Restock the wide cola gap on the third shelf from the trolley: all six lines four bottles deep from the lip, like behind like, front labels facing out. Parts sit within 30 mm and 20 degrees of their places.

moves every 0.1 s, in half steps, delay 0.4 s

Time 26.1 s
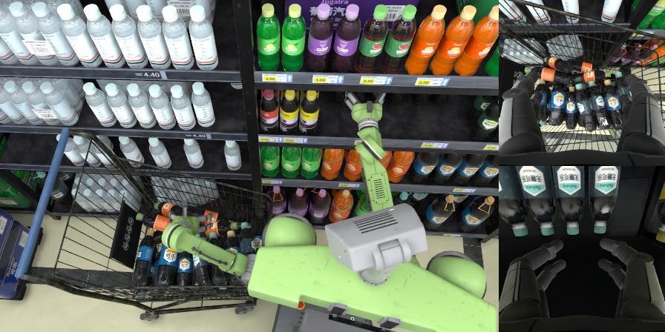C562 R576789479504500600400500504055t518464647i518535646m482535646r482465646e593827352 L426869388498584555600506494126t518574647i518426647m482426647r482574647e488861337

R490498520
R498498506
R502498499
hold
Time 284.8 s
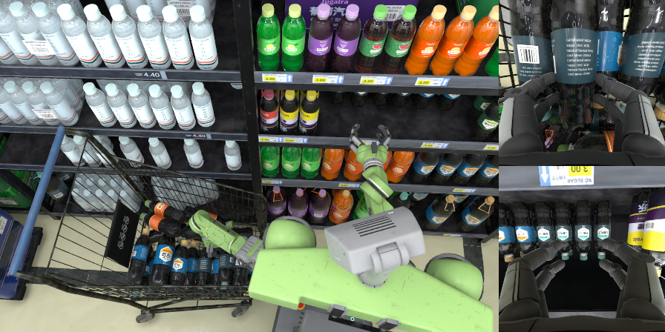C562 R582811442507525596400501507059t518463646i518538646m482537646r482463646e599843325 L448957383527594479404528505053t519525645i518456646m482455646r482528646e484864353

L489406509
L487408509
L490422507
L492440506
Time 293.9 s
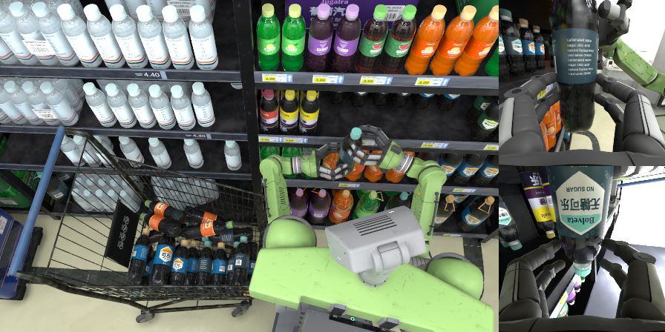C562 R570805430413489548452491413060t518462646i518538646m482537647r482463646e612845331 L565834426599487501500495400054t519526646i518456646m482456646r482528646e510843349

R501498498i500494500m500494500r500505500
R502500499502498501500i500489500m500489500r500511500
Ri500501500m500488500r500512500
Ri500501500m500488500r500512501
R501498498m500488500r500512500
R501494498501500498500m500488500r500512500
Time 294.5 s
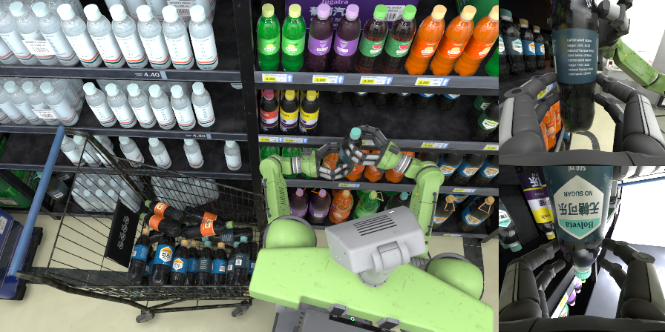C562 R570805430413489548452491413059t518462646i518537647m482535647r482466646e612846332 L565834426599487501500495400054t519526646i518456646m482456646r482528646e510843349

R501492496t500507500i500489499m500491497r500509497
R501490496t500522495i500468491m500473486r500527486
Rt500534489i500452480m500458473r500541473
Rt500536486i500449476m500457471r500544470
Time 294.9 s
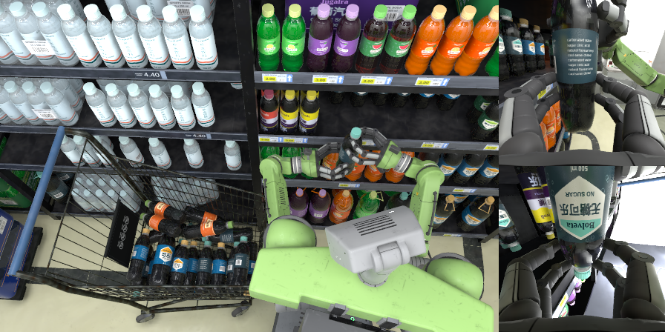C562 R570805430413489548453491412060t518462646i518538647m482522647r482478647e612846332 L565834426599487501500495400054t519526646i518456646m482456646r482528646e510843349

Rm500458473r500542473
hold
L501500498t500477492i500539489m500540489r500464486
Lt500492498i500514499m500514499r500487497
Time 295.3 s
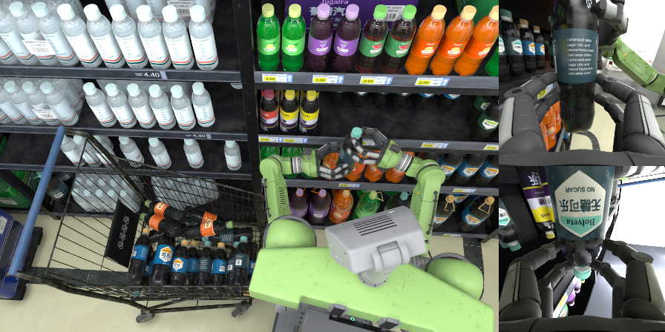C562 R570804430413490548453491412054t518465646i518535646m482518645r482482645e612845332 L565833426599487501500495400053t519526646i518456646m482456646r482528646e510843349

Lt500501500i500499500m500499500r500500501
R501494496 Lt500501500i500499500m500499500r500501500
Lt500501500i500499500m500499500r500501500
Lt500501499i500499500m500499500r500501499
L499500496t500506499i500495500m500495500r500506499
Lt500518500i500490500m500489500r500516499
Lt500521501i500486501m500486501r500520500
Rm500459474r500540474 Lt500520500i500484500m500484500r500520500
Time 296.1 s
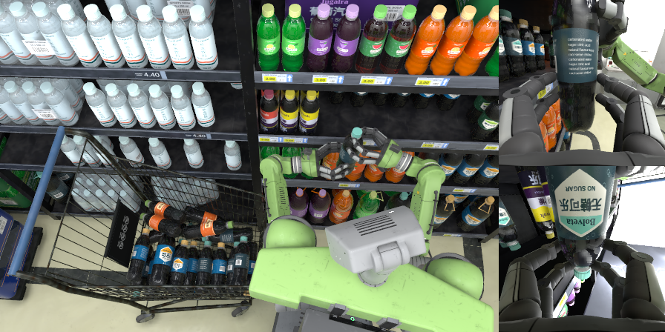C562 R570804430413490548453492412053t518466646i518535646m482518645r482483645e612845332 L565833427599487501500495400059t519529646i518454646m482454646r482531647e510843349

Lt500517500i500483500m500484500r500518500
Lt500518500i500487500m500488500r500517500
Lt500516500i500493500m500493500r500516500
Lt500509500r500511500
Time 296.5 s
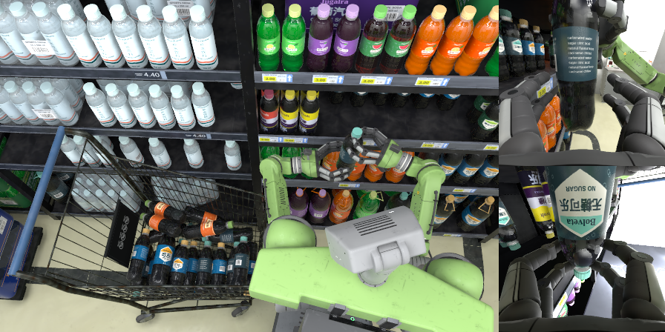C562 R570804430413489548453492412053t518466646i518535646m482518645r482483645e612845332 L565834426599486501500495400091t519549647i518441647m482441647r482548647e510843349

Lt500504500
hold
hold
hold
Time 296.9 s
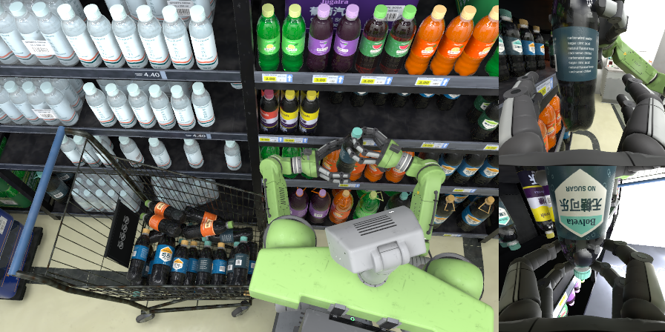C562 R570804430413489548453492412053t518466646i518535646m482518645r482483645e612845332 L565834426599486501500495400126t519571647i518426647m482426647r482570647e510843349

L497498497
Ri500450476m500460475r500540475 L480500497i500501500m500501500
L459504497
L437508497
R499496498 L420510496500498500500
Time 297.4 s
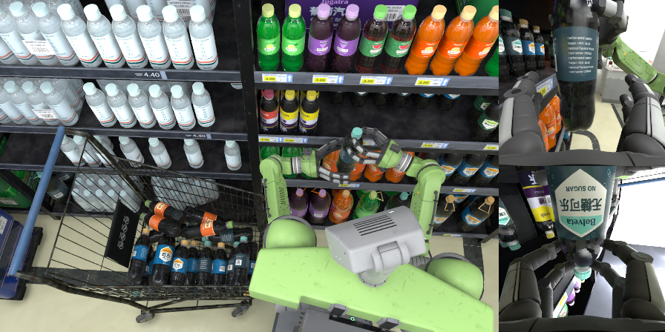C562 R570804430413489548453492412053t518466646i518535646m482518645r482483645e612845332 L564834426599487501500495400126t519573647i518426647m482426647r482573647e510843349

R496488501499508496500 L407512497497494503500
R493476504498518491500 L400518495493488509500
R490464507499528487500e488482482 L390522492488482513500e488502497
R490454514500538485500 L380526489485476517500
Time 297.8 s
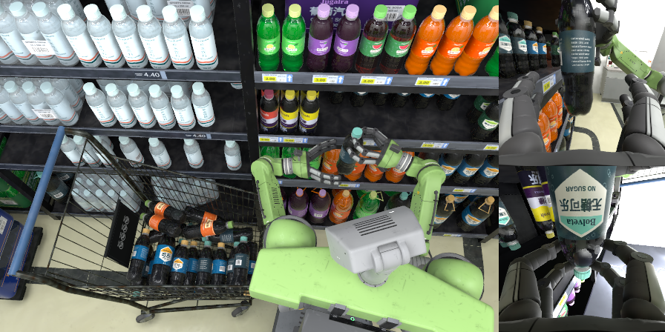C562 R570804430413489548453492412053t518466646i518535646m482518645r482483645e612845332 L555835426599486501500495400126t519573647i518427647m482427647r482573647e508843349

R494446523497550487500 L379528489482470520500
R500444529495556488500 L379532489481466522500
R511446528494558492500e477478500 L378532491481466522500
R522454525491558493500e475482509 L379530493481466522500
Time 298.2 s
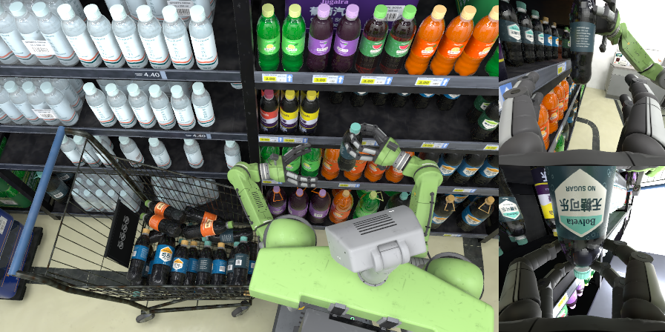C562 R569798433423497563437496423053t518466646i518535646m482518645r482483645e609842329 L529840426599495515514488402126t519573647i518427647m482427647r482573647e503843348

R528462518493560494500t500535486m500460476r500540476e471492513 L378530491483464524500
R528476510497560495500e467504514 L379530487484462527500e480488488
R529492500504560499500 L381528479484462529500
R532500497508558500500 L381524473482462528500
